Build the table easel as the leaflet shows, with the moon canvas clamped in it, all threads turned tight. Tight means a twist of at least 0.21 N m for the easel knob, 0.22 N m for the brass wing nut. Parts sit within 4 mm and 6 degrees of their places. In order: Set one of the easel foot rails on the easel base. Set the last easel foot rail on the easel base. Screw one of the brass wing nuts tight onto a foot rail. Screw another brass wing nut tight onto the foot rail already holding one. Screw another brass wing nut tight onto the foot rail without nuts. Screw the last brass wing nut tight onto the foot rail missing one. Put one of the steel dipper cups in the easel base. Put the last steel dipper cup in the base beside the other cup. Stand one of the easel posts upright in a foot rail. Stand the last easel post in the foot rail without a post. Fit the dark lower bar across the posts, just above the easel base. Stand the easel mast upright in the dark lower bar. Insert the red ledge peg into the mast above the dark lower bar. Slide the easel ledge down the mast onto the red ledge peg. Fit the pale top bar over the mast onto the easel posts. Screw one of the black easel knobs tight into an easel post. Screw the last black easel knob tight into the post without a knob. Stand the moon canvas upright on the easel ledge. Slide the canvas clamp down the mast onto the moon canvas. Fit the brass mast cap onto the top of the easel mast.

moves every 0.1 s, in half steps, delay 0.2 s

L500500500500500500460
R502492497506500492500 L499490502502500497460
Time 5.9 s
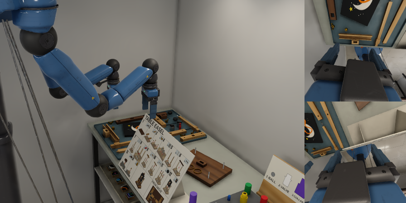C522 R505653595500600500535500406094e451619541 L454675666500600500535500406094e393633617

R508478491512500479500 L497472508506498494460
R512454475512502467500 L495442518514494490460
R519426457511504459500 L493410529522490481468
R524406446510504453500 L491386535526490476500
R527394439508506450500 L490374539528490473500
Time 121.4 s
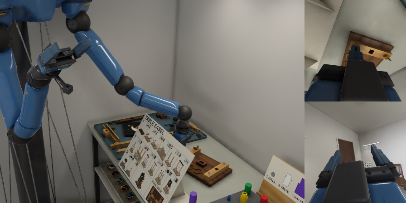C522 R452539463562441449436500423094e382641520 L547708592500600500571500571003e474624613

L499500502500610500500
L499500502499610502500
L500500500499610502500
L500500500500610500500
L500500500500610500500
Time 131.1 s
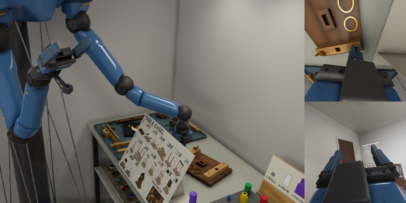C522 R452539463562441449436500423094e382641520 L547708593500600500403500474003e473625613

L500500500500610500500
L500500500500610500500
L500500500498610499500
L500500500498610499500
L500500500500610500500
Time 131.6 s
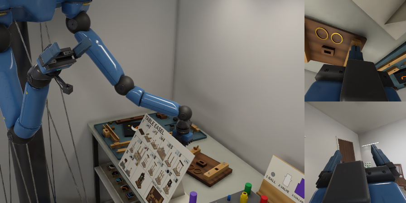C522 R452539463562441449436500423094e382641520 L547708593500600500429500570003e474624613

L500500500500608500500
L500500500500572500500
L500500500500528500500
hold
hold
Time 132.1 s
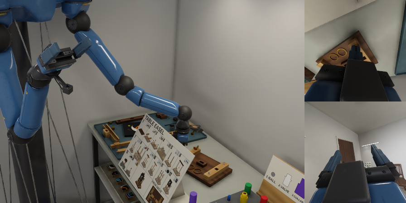C522 R452539463562441449436500423094e382641520 L547708592500600500504500600003e474624613

L499500502500500500537
hold
hold
hold
hold
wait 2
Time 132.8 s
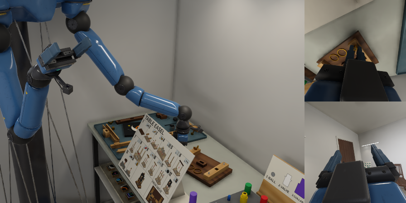C522 R452539462562441449436500423094e382641520 L547708593500600500506500600012e474625613

hold
L501498498500484500500
L500498500500444500500
L500498500500412500500
L500500500500400500500
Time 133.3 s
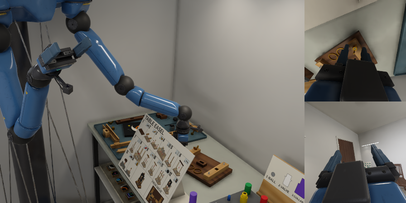C522 R452539463562441449436500423094e382641520 L547708593500600500495500600040e474624613

L500500500500398500500
L498500499500398500500
L498500499500398500500
L500500500500398500500
L500498500500398500500
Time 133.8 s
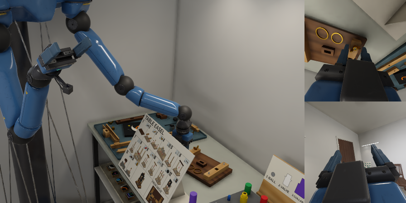C522 R452539463562441449436500423094e382641520 L547708592500600500416500554040e473625613

L499498502500398500500
L499500502500398500500
L500500500500398500500
L500500500502398501500
L500500500502400501500
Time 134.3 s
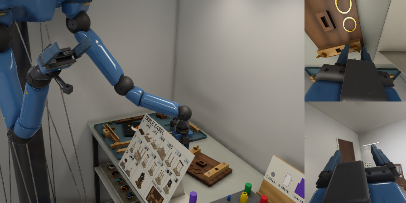C522 R452539463562441449436500423094e382641520 L547708593500600500408500460040e473625613

L500498500500416500500
L500498500500454500500
L499500502500486500500
hold
hold
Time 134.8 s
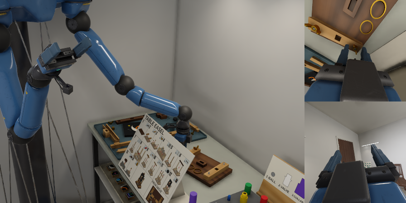C522 R452539463562441449436500423094e382641520 L547708593500600501454500411040e474624613

L500498500500500500460
hold
hold
hold
hold
hold
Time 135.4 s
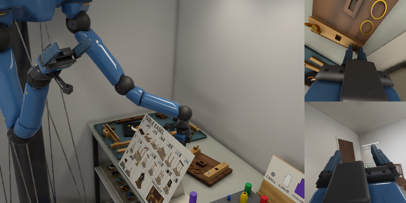C522 R452539463562441449436500423094e382641520 L547708593500600500454500411012e474624613

L500500500500516500500
L500500500500556500500
L500500500500588500500
L500500500500598500500
L500500500500600500500
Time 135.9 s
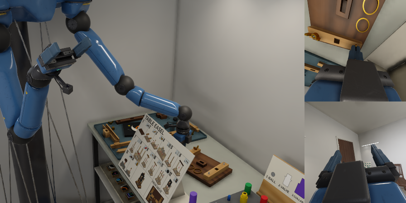C522 R452539463562441449436500423094e382641520 L547708592500600500431500427003e474624613

L502500501500600500500
L502500501498600499500
L502500501498602499500
L500500500500602500500
L500500500500600500500
